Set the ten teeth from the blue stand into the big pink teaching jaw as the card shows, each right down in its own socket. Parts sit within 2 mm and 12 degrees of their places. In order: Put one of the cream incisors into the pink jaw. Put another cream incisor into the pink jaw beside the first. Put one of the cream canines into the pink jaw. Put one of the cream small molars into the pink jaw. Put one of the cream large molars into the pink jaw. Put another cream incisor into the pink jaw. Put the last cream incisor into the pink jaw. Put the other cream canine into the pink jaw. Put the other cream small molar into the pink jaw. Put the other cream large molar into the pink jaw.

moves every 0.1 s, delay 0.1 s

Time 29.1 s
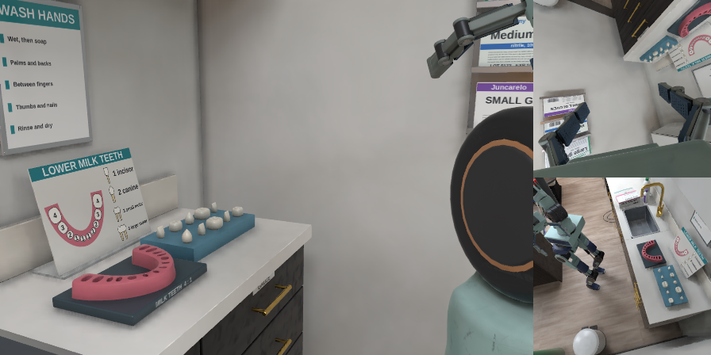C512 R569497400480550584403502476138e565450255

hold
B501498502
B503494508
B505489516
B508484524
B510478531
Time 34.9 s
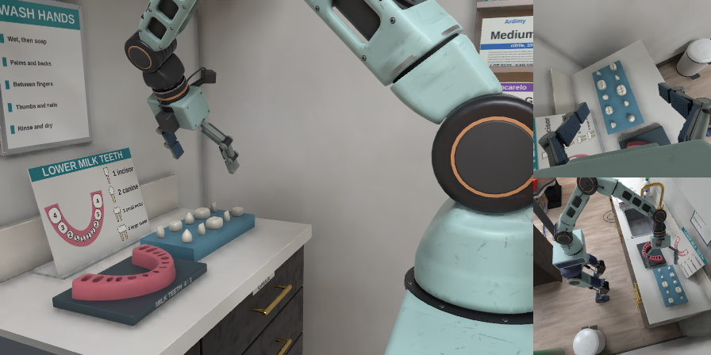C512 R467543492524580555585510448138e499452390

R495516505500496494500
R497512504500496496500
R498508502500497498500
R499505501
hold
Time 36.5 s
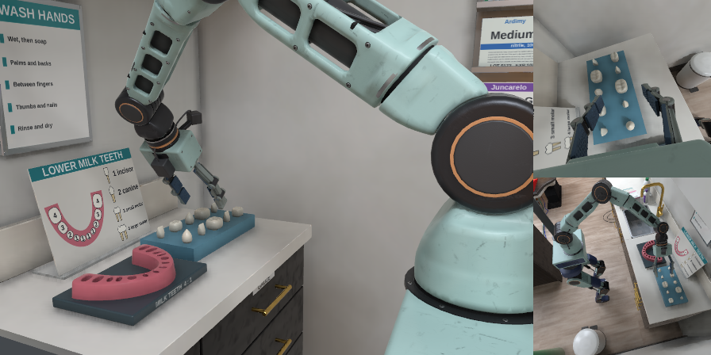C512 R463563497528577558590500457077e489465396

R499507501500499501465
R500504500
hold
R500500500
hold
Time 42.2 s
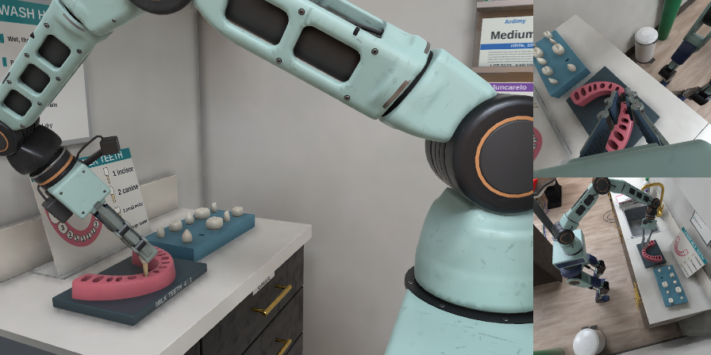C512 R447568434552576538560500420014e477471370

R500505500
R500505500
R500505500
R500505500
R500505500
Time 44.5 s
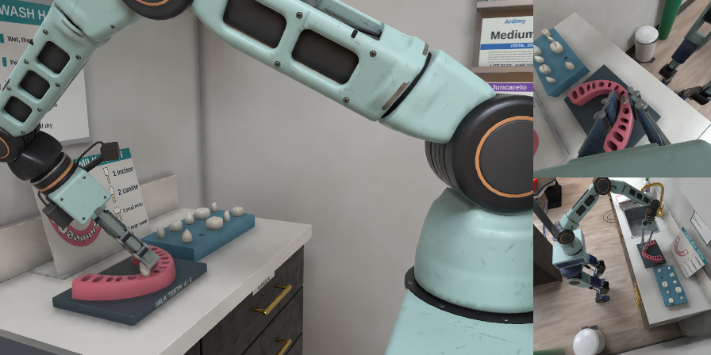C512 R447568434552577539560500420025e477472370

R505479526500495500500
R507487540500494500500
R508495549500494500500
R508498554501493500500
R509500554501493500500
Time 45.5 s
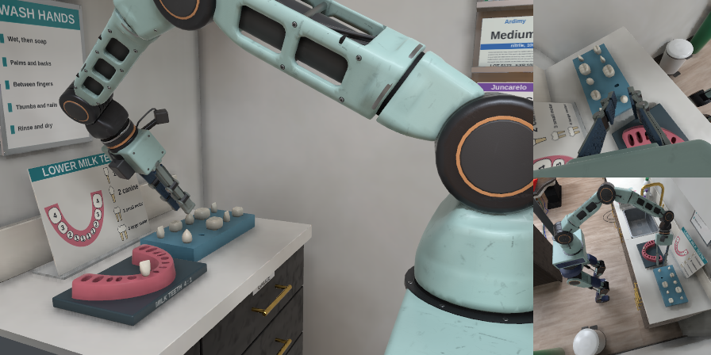C512 R454560481543576549575499434028e482472390

R509500554501492500500
R509501554501492500500
R509500555502493501500
R509500555502493501500
R508501554501492500500
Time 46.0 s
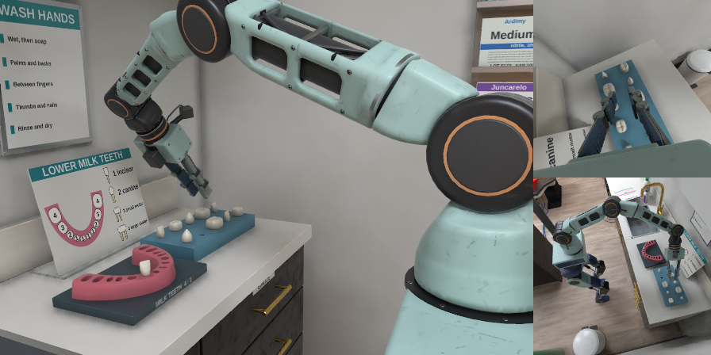C512 R460560514536575555584500446028e486480407

R508503553501492500500
R508507548501493501500
R506511539501494501500
R503513525
R500514512501498500500
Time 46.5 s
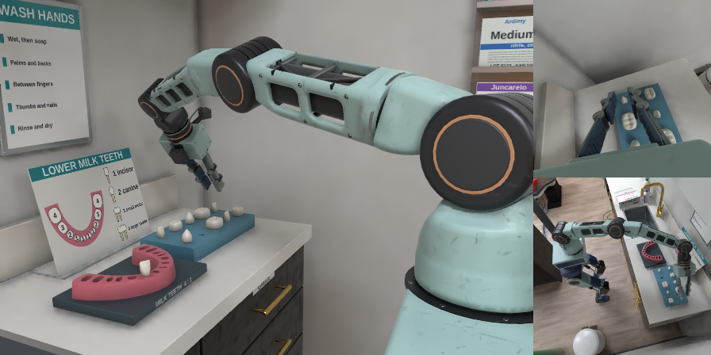C512 R464563538530575559590499456028e495498426

R499510505501498500500
R499506502
hold
hold
hold
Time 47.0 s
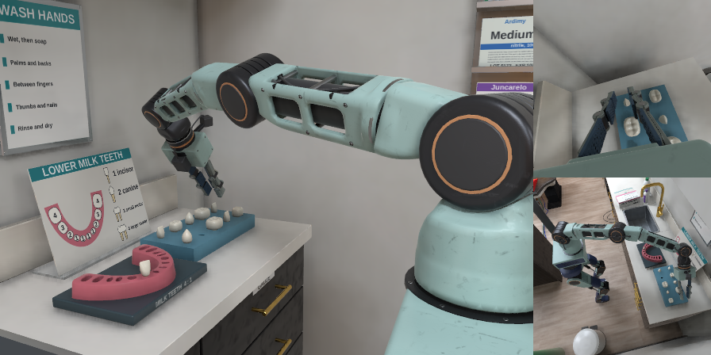C512 R464567540529574560591500458028e496504428

hold
hold
R501508498
R502516497
R501520498
R500519499
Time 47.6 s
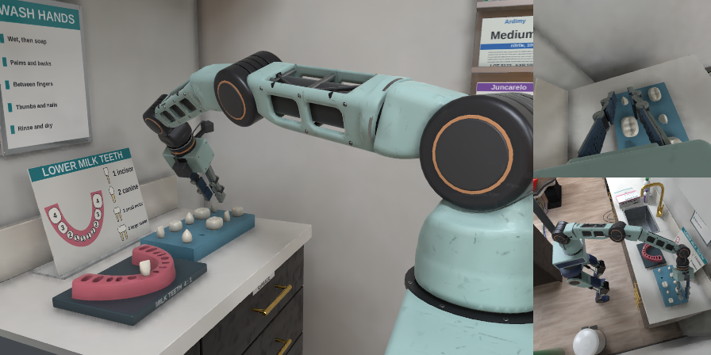C512 R464570540529574560590500457028e495503428

R500514500
R499507500500500500481
R500503500
hold
R500500500
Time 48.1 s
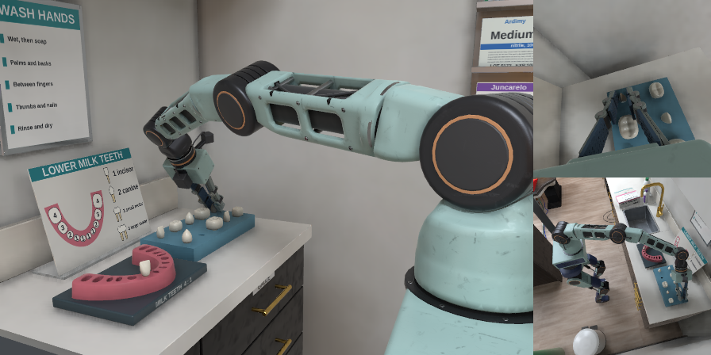C512 R464577540529574560591499458016e495507428

hold
hold
R500500500500500501494
hold
R500500500500500500500
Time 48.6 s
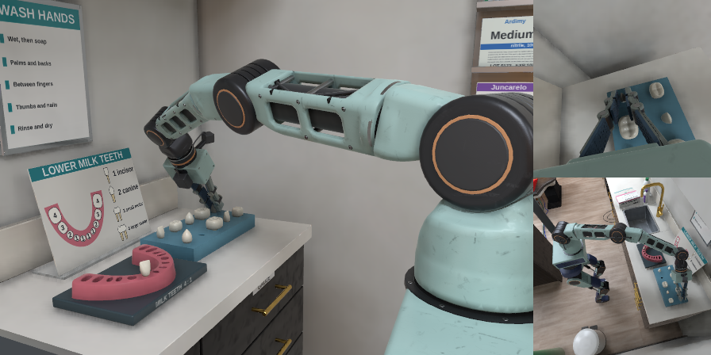C512 R464577540528575560591500457014e495506428

hold
hold
R500493500
R500486500
R499478500
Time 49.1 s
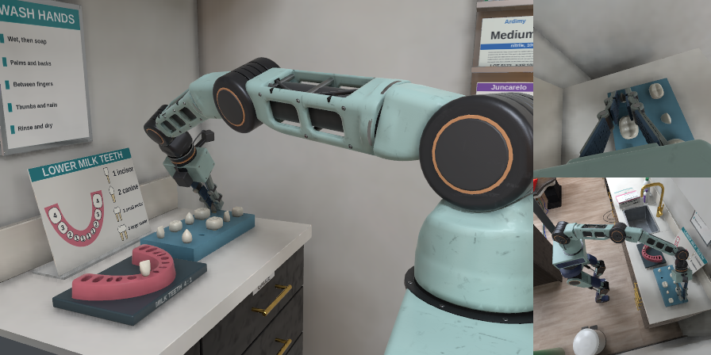C512 R464576540528574560591500457014e495506428

R499473498
R499468491500501500500
R497466481
R495474468500502499500e492458475
R494484456500503499500
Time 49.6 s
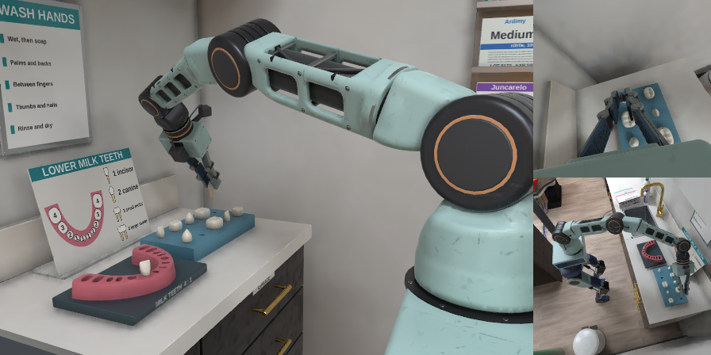C512 R463559534528574561590501457014e494492423

R493493450500503499500
R492497447499503499500
R493499446499503499500
R493500447
R493501447499503499500
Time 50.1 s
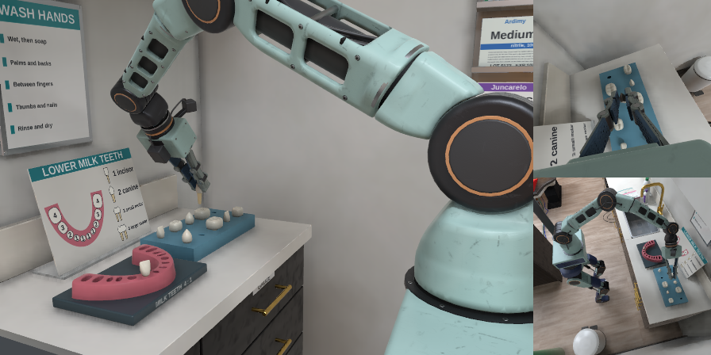C512 R460556506531574560588501453014e488472403

R492501447
R492500447499503499500
R493500447
R493500448500502499500e501487472
R492500448500503499500e502489473
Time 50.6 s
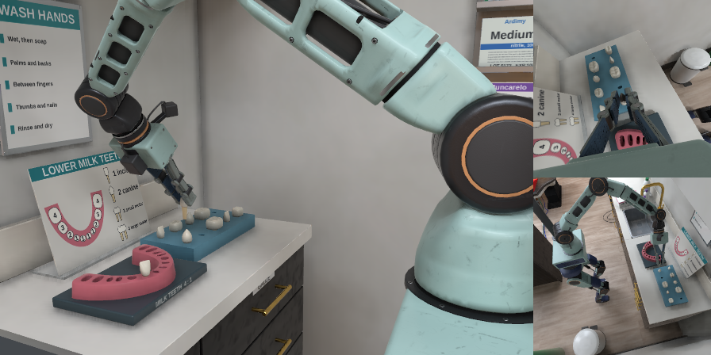C512 R456556477533574558587500450014e486462383

R492500447
R492500447499502499500
R493501448499503499500
R493503451
R494508460500502500500
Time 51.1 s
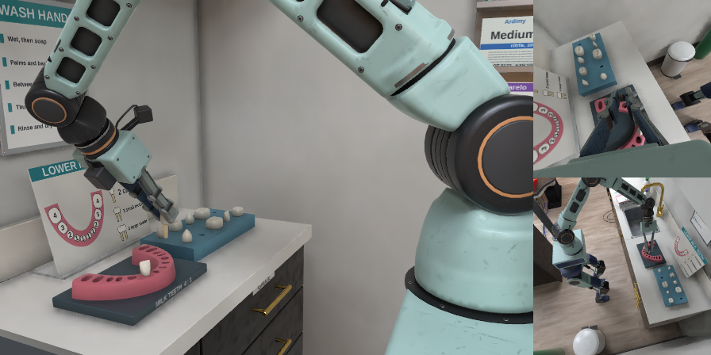C512 R452556448536574557585500447014e488457368

R496512470500502500500
R498515483
R499515494
R500511500
R500505501
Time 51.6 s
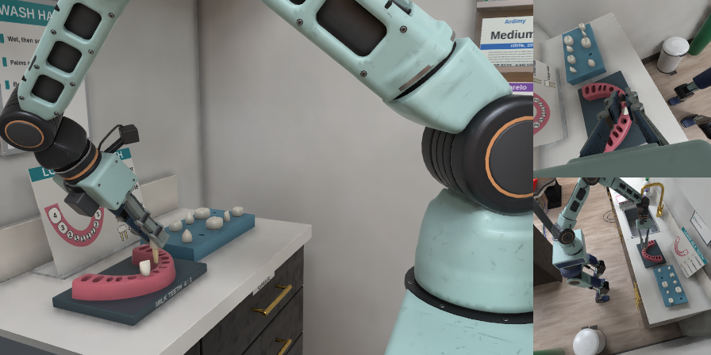C512 R451563437537574556584500445014e486459361

hold
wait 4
R500501500
R499504500
R499506500
R499506500
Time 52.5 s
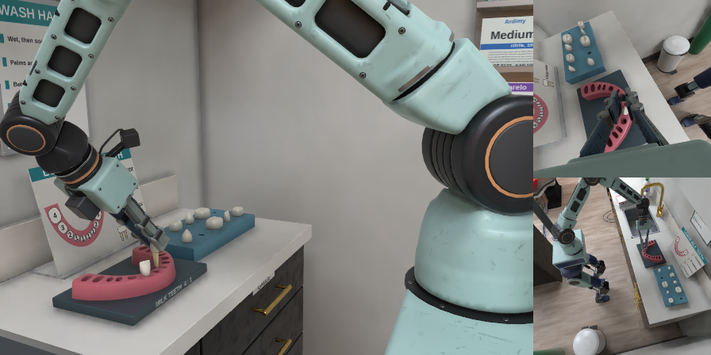C512 R451564437537574556584500445014e485460361

R500505500
R500505500
R500505500
R500505500
R500505500
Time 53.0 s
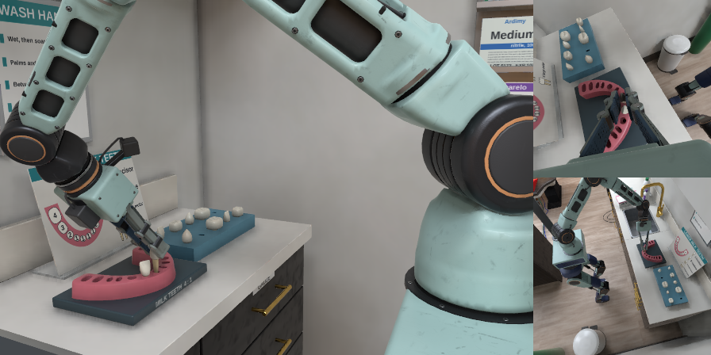C512 R451567437537574556584500445014e483461361

R500506500
R500506500
R500505500
R500505500
R500505500
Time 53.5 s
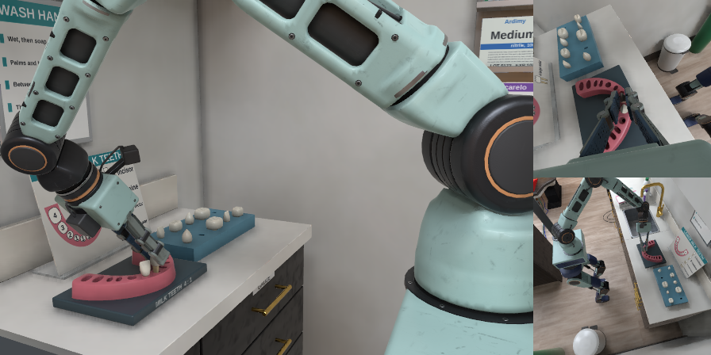C512 R451571437537574556584500445014e482463361

R500505500
R500505500
R500504500
R500502500
hold
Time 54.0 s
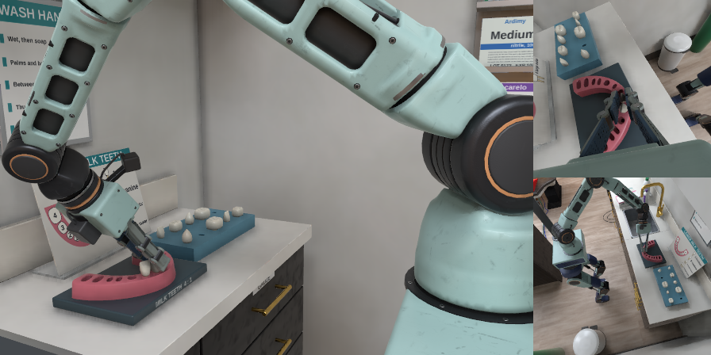C512 R451573437537574556584500445014e481465361

hold
R500501500500501500510
R500500500
R500499500500500500500
R500498500
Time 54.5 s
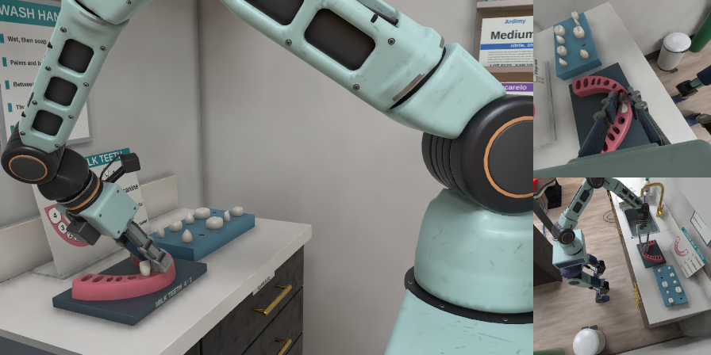C512 R451573437537574556583500445025e481465361

R500493500
R500487501
R500478504
R500474509500499500508
R501478523500498500500
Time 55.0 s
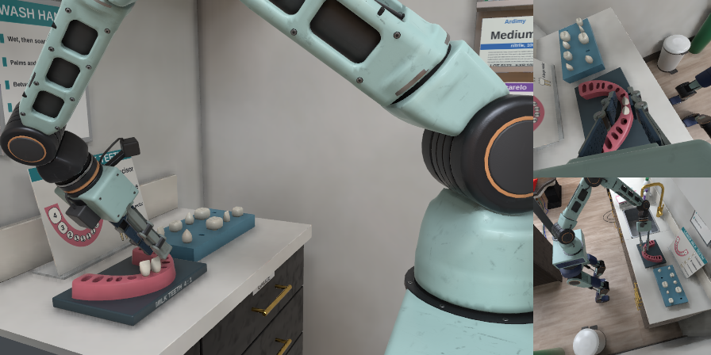C512 R450566438536574556584500445025e483462361

R501486537500498500500
R501494547500498500500
R502499551500497500500
R502500553500497500500
R502500553500497501500e499510533
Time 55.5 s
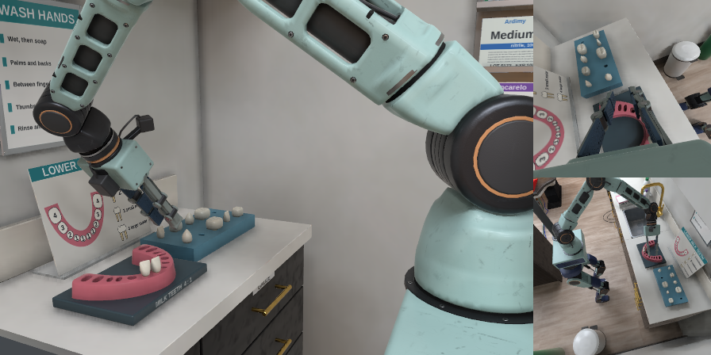C512 R451560458535574557586500448033e484461372

R502500553500497501500e500511533
R502500553501497501500e500513532
R501500552501497501500
R501500553500497501500
R502501553500497501500
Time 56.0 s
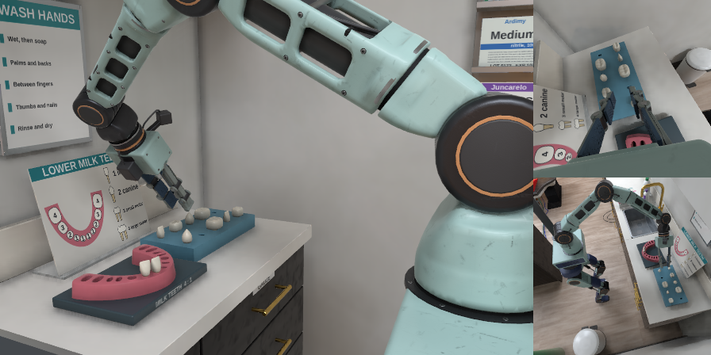C512 R452560490532575558588500453033e484469390

R502503552501497501500
R501508545501497501500
R500513536501497501500
R500514522
R500513509
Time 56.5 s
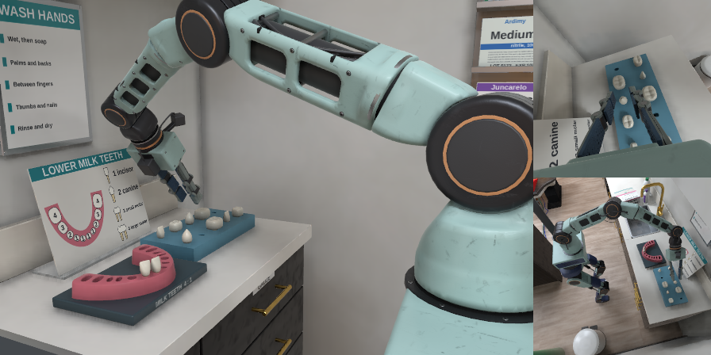C512 R453564514529575560590500456033e486482408

R499509502
R500505501
R500502500
hold
hold
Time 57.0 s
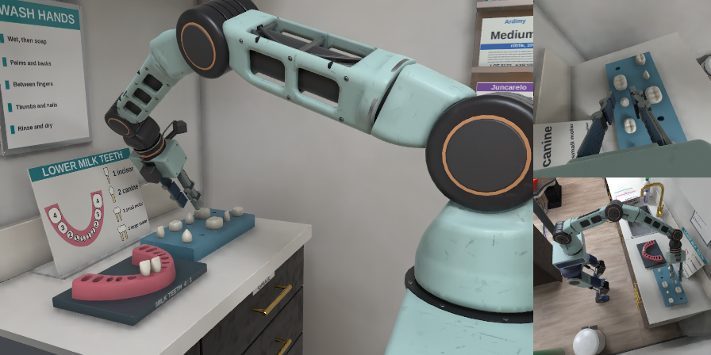C512 R453568515529575560590500457033e485486410

hold
hold
R499507500
R499514501
R500518501
R500517501
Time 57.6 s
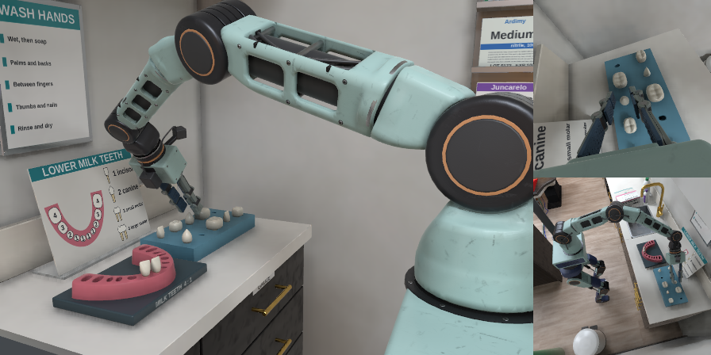C512 R452571515528575560590500457033e485487410

R500511500
R500506500500499500480
R500503500
R500501499500500500500
R500501499
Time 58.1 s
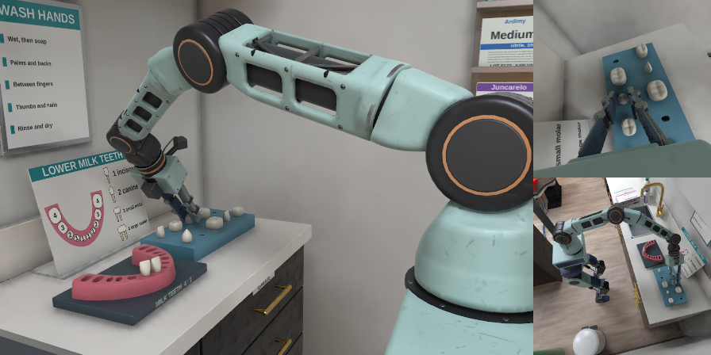C512 R452576516528574561591500458020e484490411

hold
hold
R500500500500500500492
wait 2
R500493500
R500485500
R500478500500498500500
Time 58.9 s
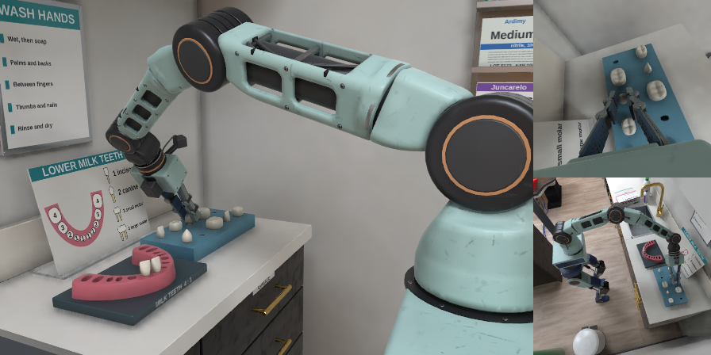C512 R452574516528574561591500457020e484490410

R500475500499495500500
R498472497500490500500
R498473493500485500500
R498478486500482500500
R498483482500481500500
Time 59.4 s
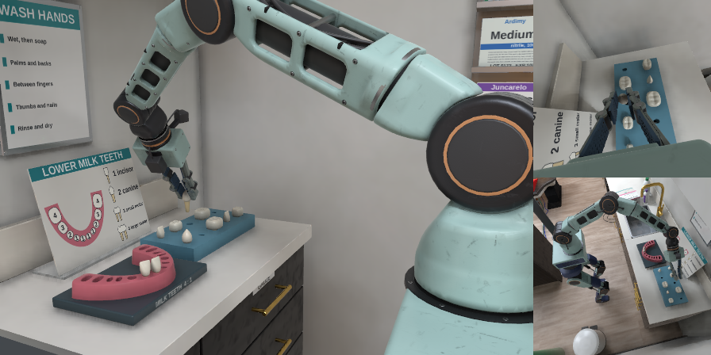C512 R452561513517575565597500475020e488475406

R497489481500481500500
R497493481500482500500
R497495481500482500500
R497496479500481500500
R497497477499481500500
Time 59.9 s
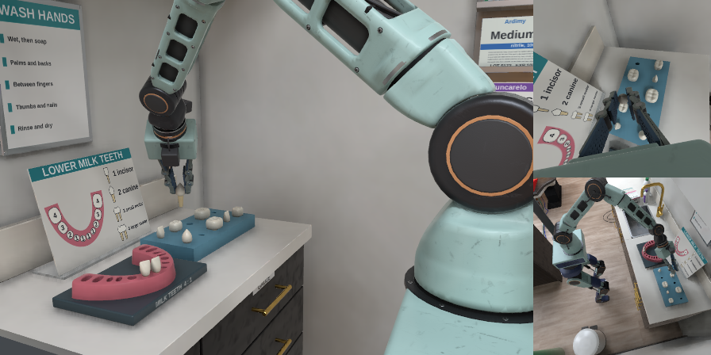C512 R451556503493574567599500511020e496457396

R497498476499481500500
R497499474500481500500
R497500473500481500500
R497500473500481500500
R497500474499481500500
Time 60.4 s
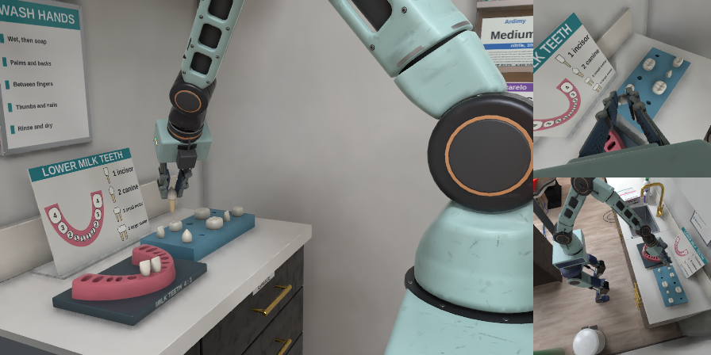C512 R449556489470574560589500546020e506447392

R497500473499481500500
R497499472500481500500
R497499472500481501500e526491509
R496500473499481500500
R497501473499481500500
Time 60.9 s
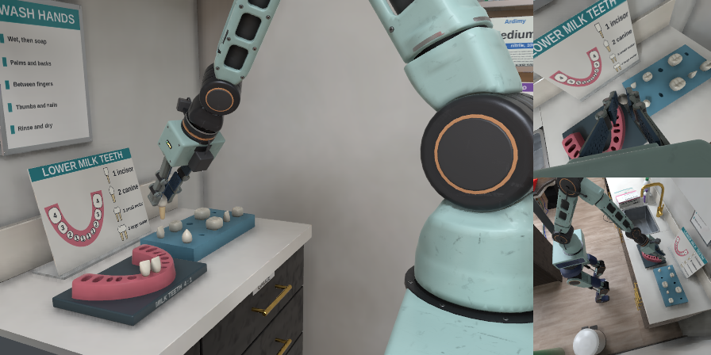C512 R448555473450574545567500574020e520440395

R497500473500481501500e524497510
R497500472500481501500e517498506
R497501472499481500500e512499505
R498501473499481500500
R498501473500481500500
